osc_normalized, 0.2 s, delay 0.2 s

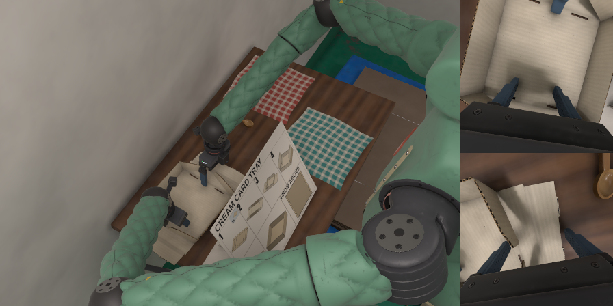R 693 -137 19, 1 4 -100, -9 -100 -4, 110. L 710 75 17, -1 -35 -94, -100 5 0, 70. Base. Camera 136 738 1534, 29 -51 -81, -87 -49 -1

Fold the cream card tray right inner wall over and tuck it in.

[0.000, 0.006, -0.008, 0.000, 0.000, 0.000, -1.00, 0.000, 0.000, 0.000, 0.000, 0.000, 0.000, -0.27, 0.000, 0.000, 0.000]
